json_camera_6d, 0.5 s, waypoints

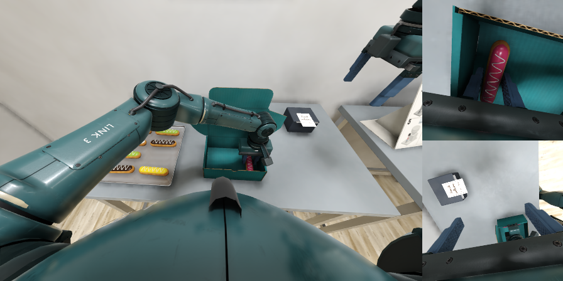R 401 -139 372, 0 64 77, -7 77 -64, 110. L 157 86 583, 0 65 76, -100 -4 4, 33. Base. Head 4 50. Camera 520, 0 -64 -77
{"right": {"position": [0.401, -0.139, 0.372], "rotation": [0.998, 0.050, -0.046, -0.068, 0.768, -0.636], "gripper": 0.110}, "left": {"position": [0.157, 0.086, 0.583], "rotation": [-0.058, 0.763, -0.644, -0.998, -0.043, 0.039], "gripper": 0.033}, "base": [0.000, 0.000, 0.000], "head": [0.069, 0.874]}

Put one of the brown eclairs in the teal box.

{"right": {"position": [0.401, -0.140, 0.372], "rotation": [0.998, 0.050, -0.046, -0.068, 0.768, -0.636], "gripper": 0.110}, "left": {"position": [0.157, 0.067, 0.560], "rotation": [-0.058, 0.764, -0.643, -0.998, -0.042, 0.040], "gripper": 0.035}, "base": [0.000, 0.000, 0.000], "head": [0.069, 0.873]}
